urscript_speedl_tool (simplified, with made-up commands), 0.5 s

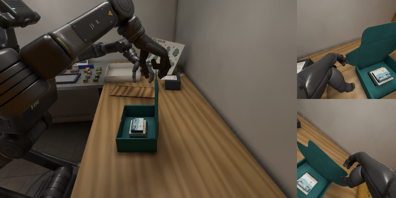R 17 206 517, 0 100 0, 99 0 15, 30, tips 15 24 125, 24 70 126, 6 69 126, -10 40 66, -21 39 59. L -34 350 789, -1 86 -51, -100 0 1, 67, tips 15 -6 124, 24 -88 125, 7 -88 126, -10 -40 66, -21 -39 60. Base. Camera 539, 0 51 86, 100 1 0

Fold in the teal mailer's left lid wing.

right: speedl(in_tool([0.133, 0.045, 0.012, 0.00, 0.00, 0.13]), a=5)
right: rq_move(174)
right: set_thumb([0.000, 0.000, 0.000])
right: set_index([0.000, 0.000, 0.000])
right: set_middle([0.000, 0.000, 0.000])
right: set_ring([0.000, 0.000, 0.000])
right: set_little([0.000, 0.000, 0.000])
left: speedl(in_tool([0.008, -0.113, -0.045, 0.01, 0.45, 0.00]), a=5)
left: rq_move(76)
left: set_thumb([0.000, 0.000, 0.000])
left: set_index([0.000, 0.000, 0.000])
left: set_middle([0.000, 0.000, 0.000])
left: set_ring([0.000, 0.000, 0.000])
left: set_little([0.000, 0.000, 0.000])
set_base([0.000, 0.000, 0.000])
